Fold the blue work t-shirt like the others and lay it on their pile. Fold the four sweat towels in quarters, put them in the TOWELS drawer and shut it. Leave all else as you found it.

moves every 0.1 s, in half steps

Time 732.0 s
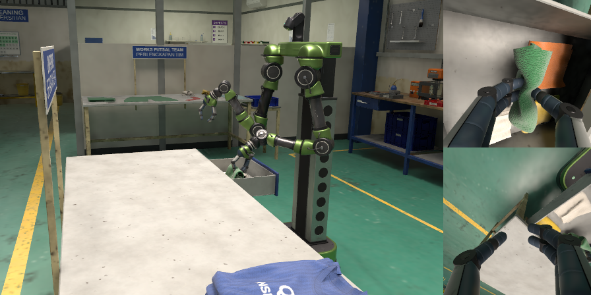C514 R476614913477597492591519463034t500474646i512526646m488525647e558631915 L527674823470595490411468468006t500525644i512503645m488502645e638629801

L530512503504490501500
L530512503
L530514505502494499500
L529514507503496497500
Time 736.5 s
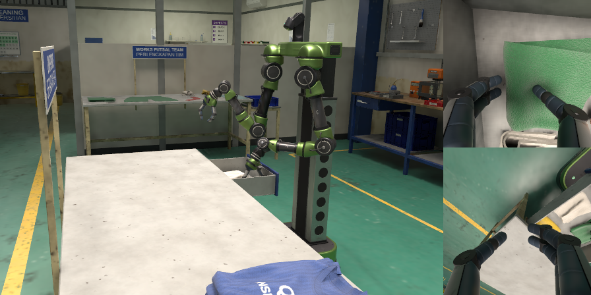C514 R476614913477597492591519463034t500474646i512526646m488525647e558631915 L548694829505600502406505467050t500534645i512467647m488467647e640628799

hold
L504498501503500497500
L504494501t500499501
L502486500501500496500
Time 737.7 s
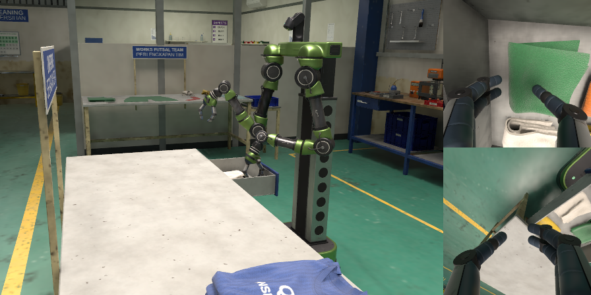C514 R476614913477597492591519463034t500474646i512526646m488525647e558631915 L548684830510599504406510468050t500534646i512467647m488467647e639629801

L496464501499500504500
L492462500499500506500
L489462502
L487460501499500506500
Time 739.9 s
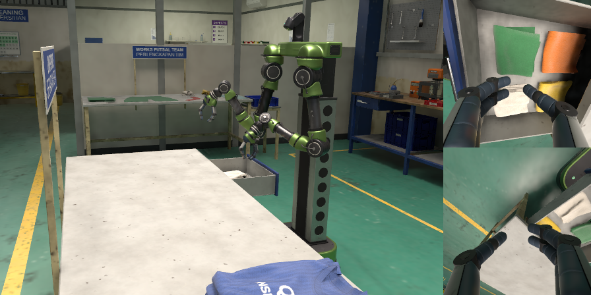C514 R476614913477597492591519463034t500474646i512526646m488525647e558631915 L538656839484598494407483468018t500517643i512482645m488481645e630631799

Lt500504502i500498501m500499501
Lt500499500i500501500m500501500
Lt500506503i500497502m500497502
Lt500503501i500498501 B496500500
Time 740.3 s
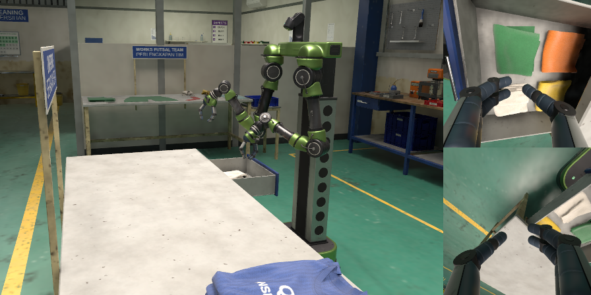C514 R476614913477597492591519463034t500474646i512526646m488525647e558631915 L538656839483598494407482468018t500517644i512483646m488482645e630631799

B485500500
B471500500
Lt500501500 B458500500
L510494502 B447500500
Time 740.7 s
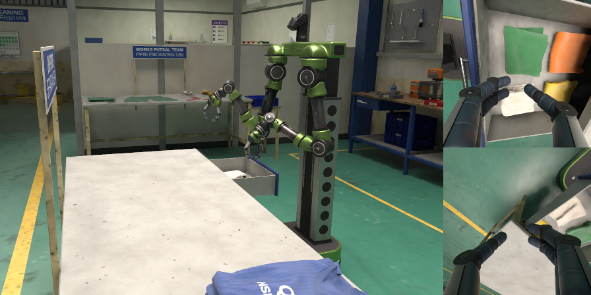C514 R485615916477597492591519463034t500474646i512526646m488525647e569631918 L548656842484599494407483468023t500520645i512481646m488480647e641631802

B442499499
B442499499
B446500500
B455500500
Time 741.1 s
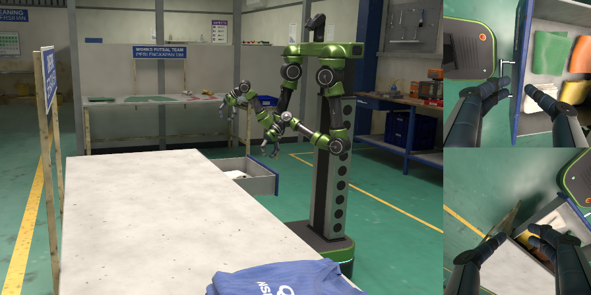C514 R510614925476597492591519463034t500474646i512526646m488525647e592631926 L572656851483598494407482468023t500521645i512481646m488480647e664631811

B468500500
B482500500
hold
hold
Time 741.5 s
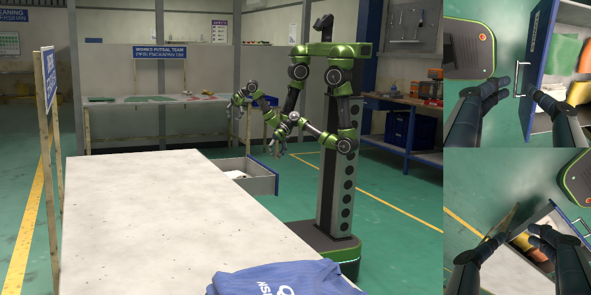C514 R519614928476597492591519463034t500474646i512526646m488525647e601631929 L582656854483598494407482468023t500521645i512481646m488480647e673631814

hold
hold
hold
hold
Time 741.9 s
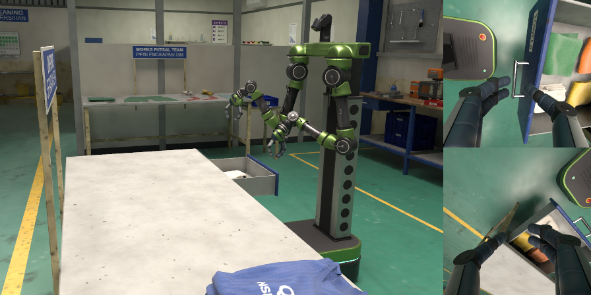C514 R518614928477597492591519463034t500474646i512526646m488525647e600631929 L580656854483598494407482468023t500521645i512481646m488480647e672631813

hold
hold
hold
hold
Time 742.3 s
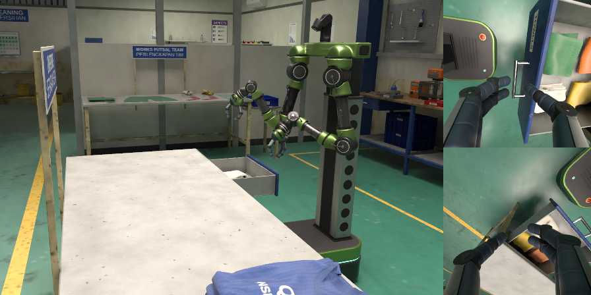C514 R518614928477597492591519463034t500474646i512526646m488525647e600631929 L580656854483598494407483468023t500521645i512481646m488480647e672631814

hold
L501504504500500502500
L500510510499500504500
L498518516498500508500
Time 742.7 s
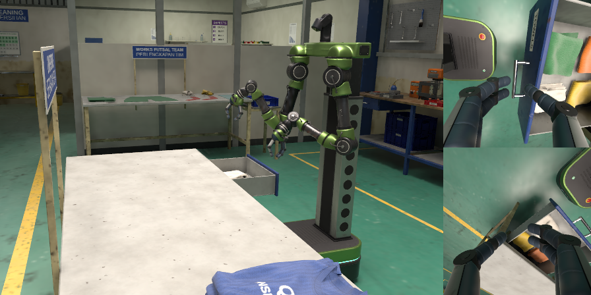C514 R518614928477597492591519463034t500474646i512526646m488525647e600631929 L580657854483598494407482468023t500521645i512481646m488480647e672631813

L498524518498500510500
L497532522495500511500
L496538524495500511500
L496542526495500513500
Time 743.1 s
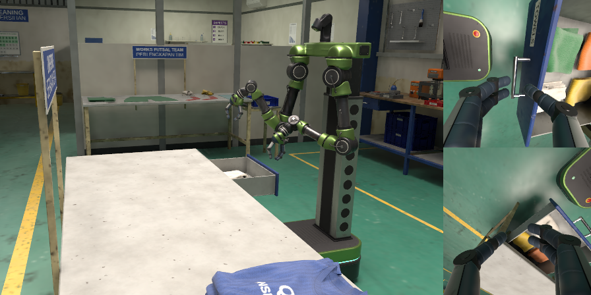C514 R518614928477597492591519463034t500474646i512526646m488525647e600631929 L579662858477597492408475469023t500521645i512481646m488480647e671631812

L494544523496500516500
L495546519496500516500
L496548516497500514500
L497550514497500512500
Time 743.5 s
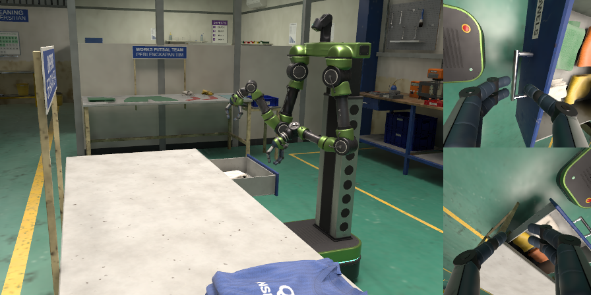C514 R518614928477597492591519463034t500474646i512526646m488525647e600631929 L578670861469594489411467469023t500521645i512481646m488480647e670631810

L491552510497500512500
L486554507496500509500
L481554502496500507500
L480552497499500506500
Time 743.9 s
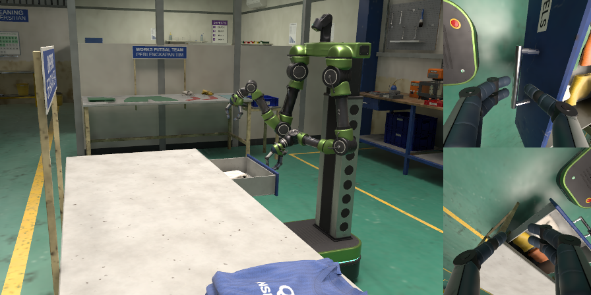C514 R518614928477597492591519463034t500474646i512526646m488525647e600631929 L576679863463592487413461470023t500521645i512481646m488480647e669631811

L481548495
L485540494
L489532495500500502500
L491524496
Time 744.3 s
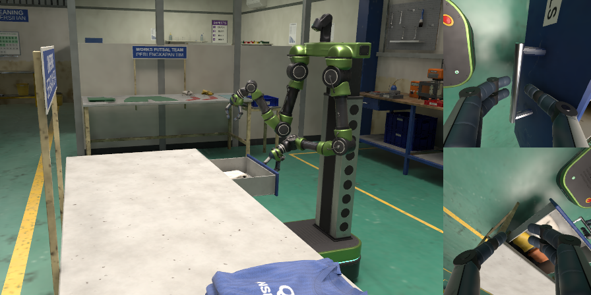C514 R518614928477597492591519463034t500474646i512526646m488525647e600631929 L572687862462592487414460470023t500521645i512481646m488480647e668631813

L495516497
L496510499
hold
hold
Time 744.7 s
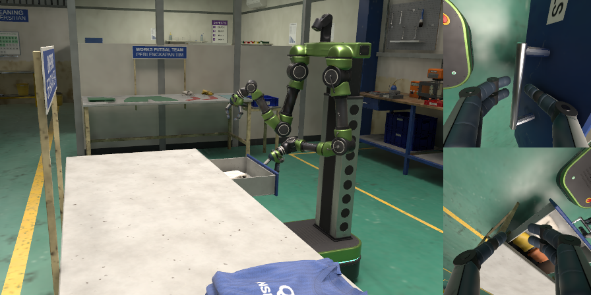C514 R518614928477597492591519463034t500474646i512526646m488525647e600631929 L572689862461591486414459470023t500520645i512481646m488480647e668632813

hold
L495500497500500500500
L489500495500500502500
L483500494499500504500
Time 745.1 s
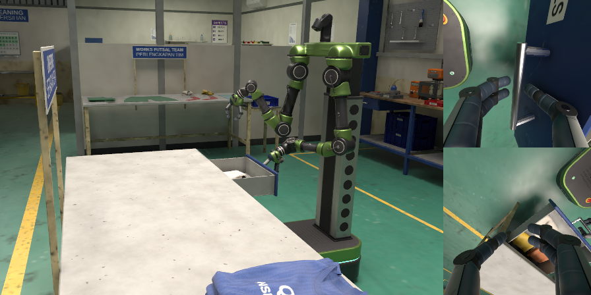C514 R518614928477597492591519463034t500474646i512526646m488525647e600631929 L571689861460590486415457470023t500520645i512481646m488480647e668632813

L479498493499500504500t500501501
L476498490499500506500
L472498489496500507500
L468498488496500509500
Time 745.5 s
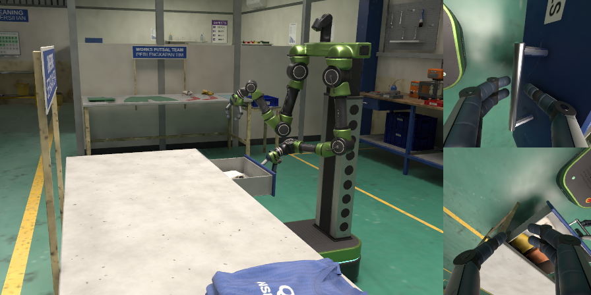C514 R518614928477597492591519463034t500474646i512526646m488525647e600631929 L566689860456588485416453471023t500520646i512481646m488480647e667632815

L464498487495500511500
L460498486497500514500
L458498486496500516500t500502500
L458500486494500515500
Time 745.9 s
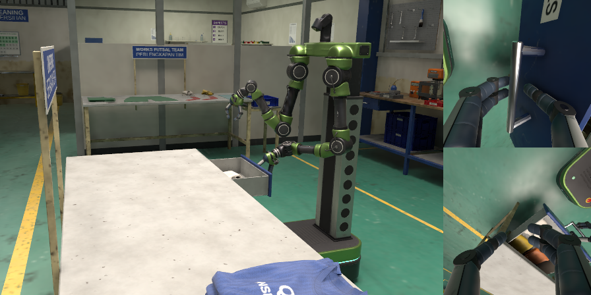C514 R518614928477597492591519463034t500474646i512526646m488525647e600631929 L559689857449584483420446473022t500519646i512481646m488480647e666632817

L459500484494500515500
L459500484495500513500t500503500
L460500486497500512500t500504500
L472498489498500508500t500505500
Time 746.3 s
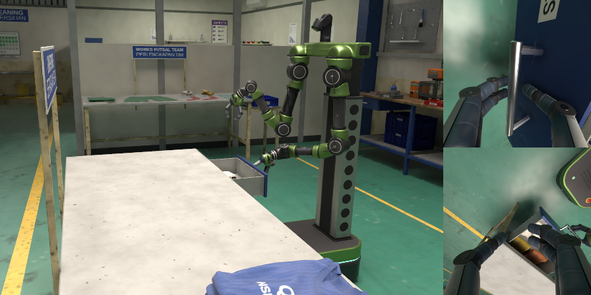C514 R518614928477597492591519463034t500474646i512526646m488525647e600631929 L552690855443580480425440474020t500517644i512481646m488480647e664633820

L485498494t500506501
Lt500507501
Lt500507502
Lt500507502
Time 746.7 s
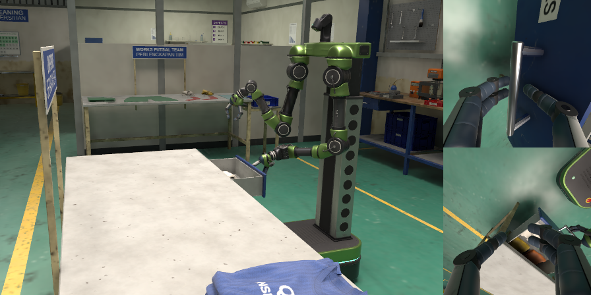C514 R518614928477597492591519463034t500474646i512526646m488525647e600631929 L551690854442579480425439474022t500519644i512481646m488480647e663633820

Lt500507502
L492496498499500504500
L479498493498500508500
L466498488498500510500t500507502
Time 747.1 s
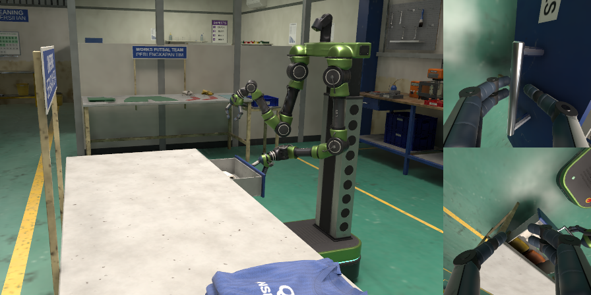C514 R518614928477597492591519463034t500474646i512526646m488525647e600631929 L549690854440578480427437475022t500520645i512481646m488480647e663633821

L458500486495500511500
L458500486495500511500
L458500486495500511500t500507502
L458500486497500512500t500506502
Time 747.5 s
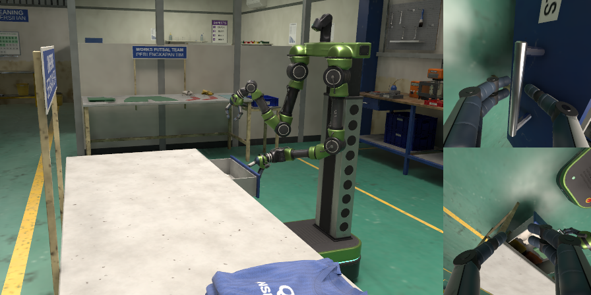C514 R518614928477597492591519463034t500474646i512526646m488525647e600631929 L542690851436573478431432476024t500521645i512481646m488480647e659633823

L456498486498500510500
L456498486498500510500t500505502
L457498484
L457500484499500506500t500504501
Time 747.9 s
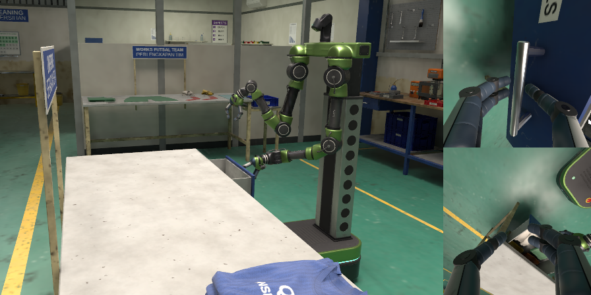C514 R518614928477597492591519463034t500474646i512526646m488525647e600631929 L535690849432570477434429477024t500522646i512481646m488480647e655633826

L457500484499500506500
L457500484499500506500
L457500484499500506500
L457500484497500505500t500503501
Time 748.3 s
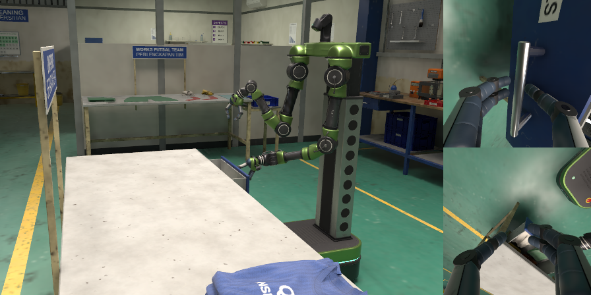C514 R518614928477597492591519463034t500474646i512526646m488525647e600631929 L527691846430567477436426478024t500522646i512481646m488480647e650633829

L456500486
L456500486499498506500t500503500
L456500486
L457500484499500504500
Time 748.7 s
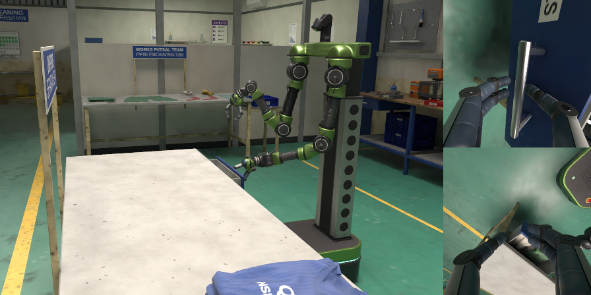C514 R518614928477597492591519463034t500474646i512526646m488525647e600631929 L520691844428565475438424479024t500521645i512481646m488480647e644632831

L457500484499500504500t500503501
L457498484
L457498484
L457498484t500503501
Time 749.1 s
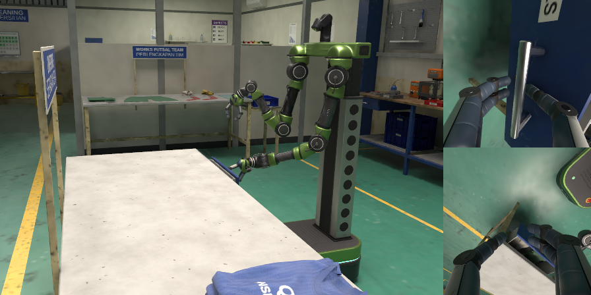C514 R518614928477597492591519463034t500474646i512526646m488525647e600631929 L513691841427564475439423479023t500521645i512481646m488480647e638631833

L457498484
L457498484
L457498484
L457498484
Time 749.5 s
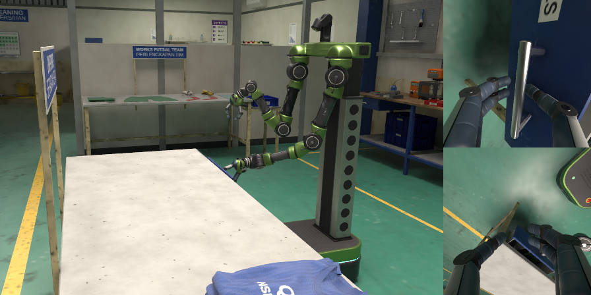C514 R518614928477597492591519463034t500474646i512526646m488525647e600631929 L505691839427564475439423479023t500521645i512481646m488480647e631630834

L457498484
L457498484
L457498484
L459498484
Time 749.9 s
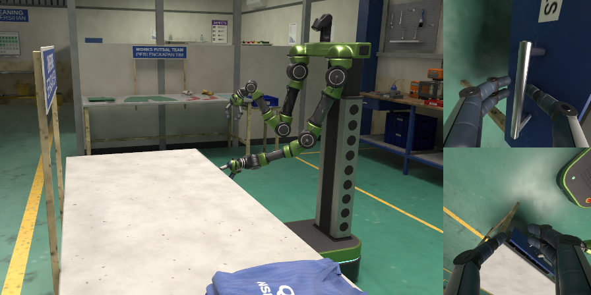C514 R518614928477597492591519463034t500474646i512526646m488525647e600631929 L498691836427564475439423479023t500521645i512481646m488480647e624627835

L462498487
L468496488
L472496489
L476496490
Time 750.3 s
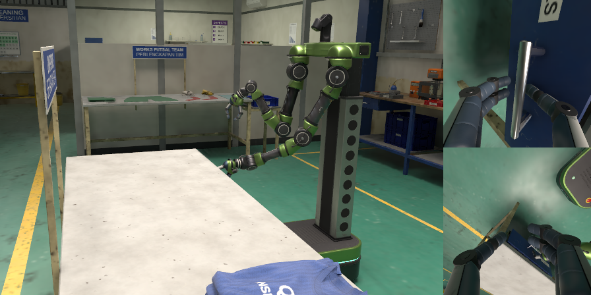C514 R518614928477597492591519463034t500474646i512526646m488525647e600631929 L493691834427564475439423479023t500520645i512481646m488480647e617624835

L479498493
L485498494
Lt500503502
hold
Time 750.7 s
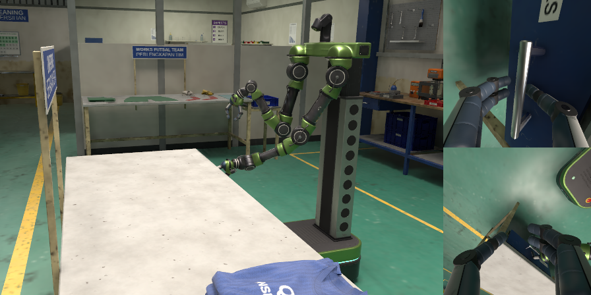C514 R518614928477597492591519463034t500474646i512526646m488525647e600631929 L490691834427564475439423479023t500521646i512481646m488480647e613623836

hold
Lt500503501
hold
L499498498t500503500
L495498497
L491498496
L489498495
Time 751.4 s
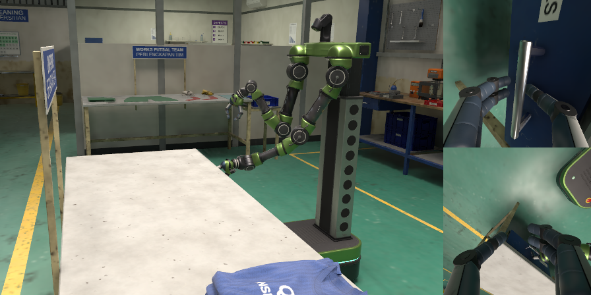C514 R518614928477597492591519463034t500474646i512526646m488525647e600631929 L490691833427564475439423479023t500520645i512481646m488480647e612622836

L489498495
L491496496
hold
hold
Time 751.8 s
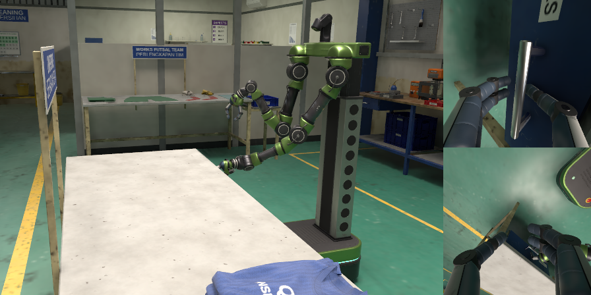C514 R518614928477597492591519463034t500474646i512526646m488525647e600631929 L488691833427564475439423479023t500520645i512481646m488480647e610621836

hold
L497498497
L493498496
hold
hold
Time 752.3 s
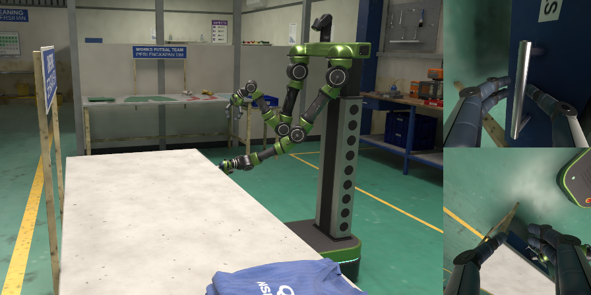C514 R518614928477597492591519463034t500474646i512526646m488525647e600631929 L488691833427564475439423479023t500520645i512481646m488480647e609620836

Lt500504501
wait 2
L495498497
L491498496t500505502
hold
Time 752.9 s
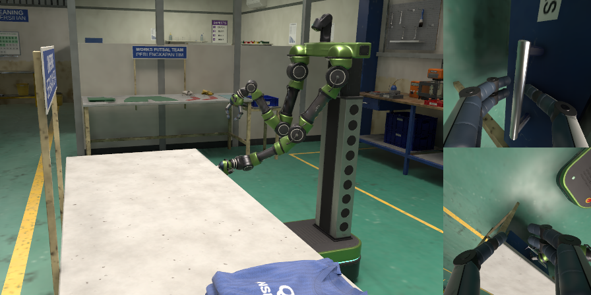C514 R518614928477597492591519463034t500474646i512526646m488525647e600631929 L487691833427564475440423479021t500518644i512481646m488480647e608620836

L493498496
Lt500508503
Lt500509503
Lt500510503
Lt500511503
L499498498
L504496501t500512503
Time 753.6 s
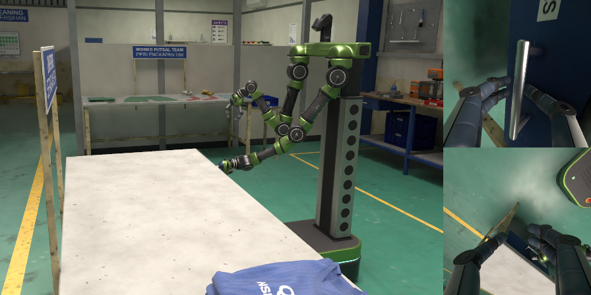C514 R518614928477597492591519463034t500474646i512526646m488525647e600631929 L487691833427564475440423479021t500518645i512481646m488480647e608620836

L512492503t500512503
L518486504t500511503
L521476507
L523472507
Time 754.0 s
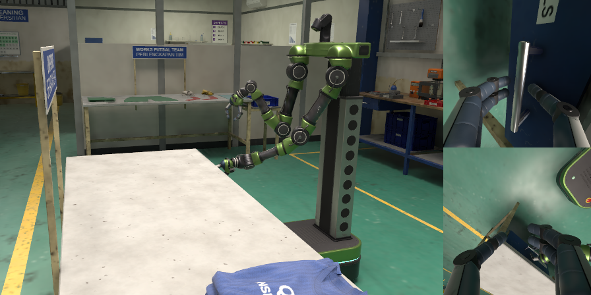C514 R518614928477597492591519463034t500474646i512526646m488525647e600631929 L490689834428564475439423479031t500528648i512481646m488480647e613623835

L523470507t500501500
L523472507t500494498
L525472508t500492498
L527474508t500493498
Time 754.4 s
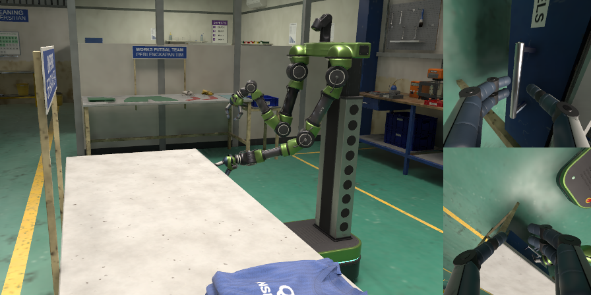C514 R518614928477597492591519463034t500474646i512526646m488525647e600631929 L493684835428564475439423479026t500523646i512481646m488480647e621626834

L529472509
L529474509
L529476507
L527476506
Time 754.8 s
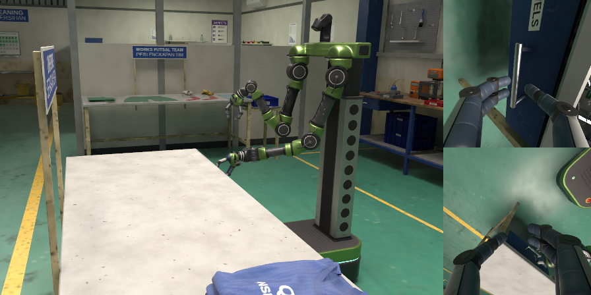C514 R518614928477597492591519463034t500474646i512526646m488525647e600631929 L498680836428564475439423479024t500521645i512481646m488480647e627629833

L523482506
hold
hold
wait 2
Rt500491500i500508500m500508500 L506494501t500508500i500491500m500492500
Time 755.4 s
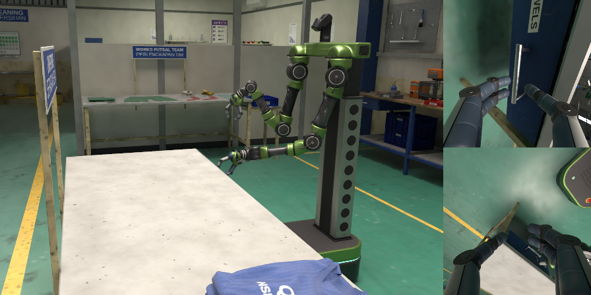C514 R518614928477597492591519463034t500474646i512526646m488525647e600631929 L500678837428564475439423479024t500521645i512481646m488480647e631630833

Rt500483500i500516500m500516500 L514488503500500498500t500517500i500482500m500483500
Rt500476500i500523500m500524500 L519484505t500524500i500475500m500476500
Rt500473500i500527500m500527500 L525480506501500496500t500527500i500472500m500473500
Rt500475500i500524500m500528500 L530478505501500496500t500528500i500472500m500472500
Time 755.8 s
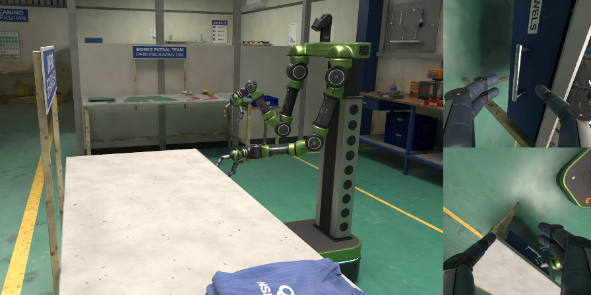C514 R518614928477597492591519463079t500451646i512547647m488547647e600631929 L503676838428565475438424479069t500544646i512458647m488458647e634631832

Rt500477500i500526500m500526500 L534472506501500494500t500526500i500476500m500476500
L538472505501500494500t500521500i500478499m500477499
Rt500489499i500512499m500509499 L542468506501500494500
L546468505502502492500t500507499i500491499m500491499
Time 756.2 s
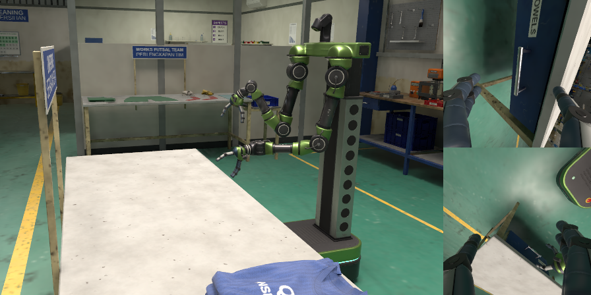C514 R518614928477597492591519463126t500428646i512573647m488573647e600631929 L509672839431568476436427478126t500572646i512430647m488429647e640632831

L549466503504502491500
L549466501505502489500
L549466501503502488500t500501500
L549466499503502488500
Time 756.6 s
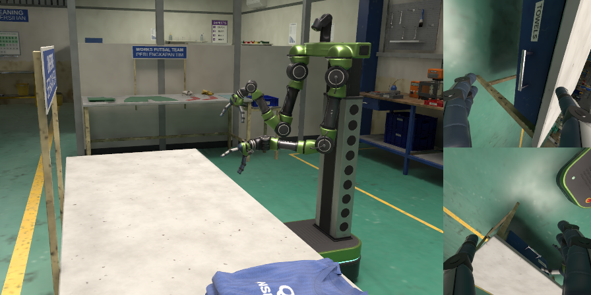C514 R518614928477597492591519463126t500425645i512574646m488573647e600631929 L517666839435573478431431477126t500575645i512426646m488426646e648633829

L551468500503502486500
L552468496503502486500
L552468496503502486500
L551468492501502486500
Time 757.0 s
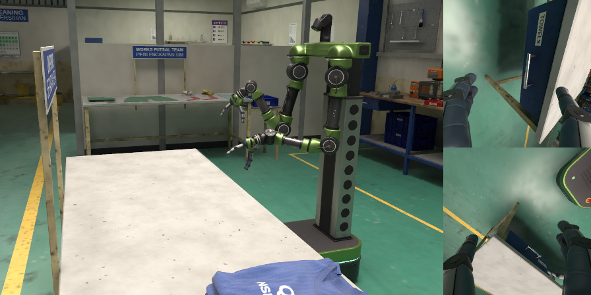C514 R518614928477597492591519463126t500425645i512574646m488574647e600631929 L526661839440578480426437477126t500575645i512426646m488426646e654633827

L551468492501502486500
L552470490503502486500
L554470488503502486500
L555472486503502486500
